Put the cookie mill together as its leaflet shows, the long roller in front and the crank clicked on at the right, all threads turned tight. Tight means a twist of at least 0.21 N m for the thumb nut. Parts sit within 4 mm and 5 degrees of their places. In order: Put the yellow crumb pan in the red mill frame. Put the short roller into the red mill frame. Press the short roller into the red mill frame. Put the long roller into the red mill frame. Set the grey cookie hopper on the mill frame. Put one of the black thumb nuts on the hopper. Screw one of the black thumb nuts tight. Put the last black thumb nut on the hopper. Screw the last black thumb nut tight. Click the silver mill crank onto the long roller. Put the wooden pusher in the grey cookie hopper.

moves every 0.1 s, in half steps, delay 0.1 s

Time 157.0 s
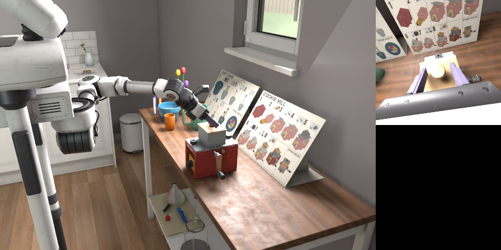C523 R527625554568569525535499406056e400591569

R493432497
R484422493
R466420487
R455424483
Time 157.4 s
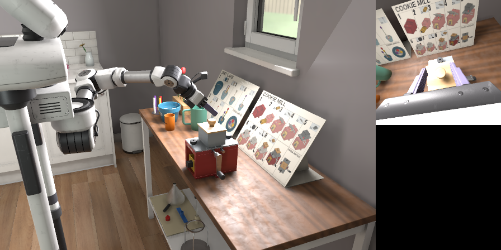C523 R524612554568569525535499406056e399586567

R451430480
R455438481
R464450485500500502500
R473464490
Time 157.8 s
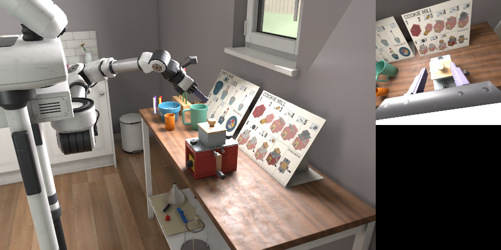C523 R513596549568569525535500406056e390578564

R487480495
hold
hold
hold
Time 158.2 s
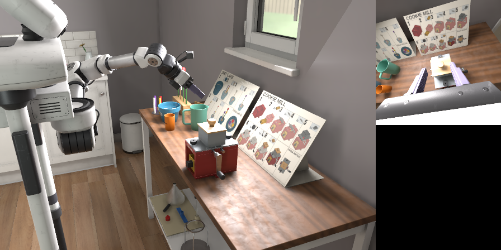C523 R511593549568569525535500406056e389577563

hold
hold
hold
hold
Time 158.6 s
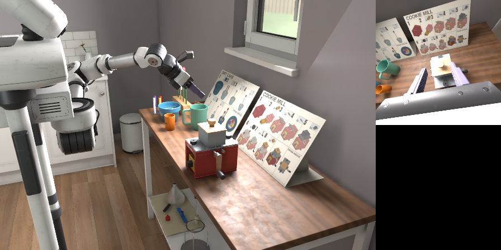C523 R511593549568569525535500406056e389577563

hold
hold
hold
hold
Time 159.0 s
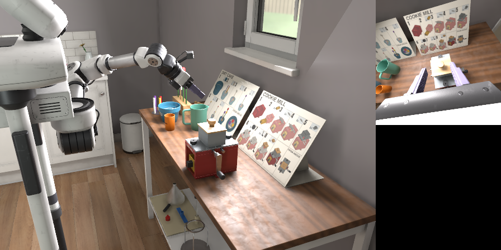C523 R511593549568569525535500406056e389577563

done
